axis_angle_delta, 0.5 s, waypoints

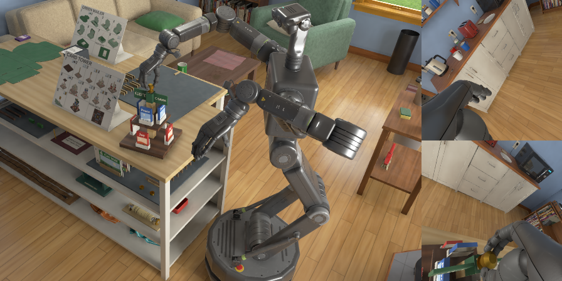R 579 -112 311, 0 0 -100, 78 63 0, 23, tips 14 27 125, 24 64 126, 6 66 126, -10 43 56, -22 42 51. L 277 429 415, 0 0 -100, -86 -51 0, 96, tips 15 12 123, 21 -106 124, 4 -106 125, -13 -107 122, -28 -104 102. Base. Camera 266 1402 1183, 1 -80 -60, -100 -7 7

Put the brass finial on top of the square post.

right position: 0.0 0.0 -0.1; rotation: 0.01 0.00 -1.00 49.9; gripper: 0.8; thumb: 0.3 1.3 -0.3; index: -0.2 -1.0 -0.3; middle: 0.0 -0.5 -0.2; ring: 0.0 0.0 0.0; little: 0.0 0.0 0.0
left position: 0.0 0.0 0.0
base: 0.0 0.0 0.0
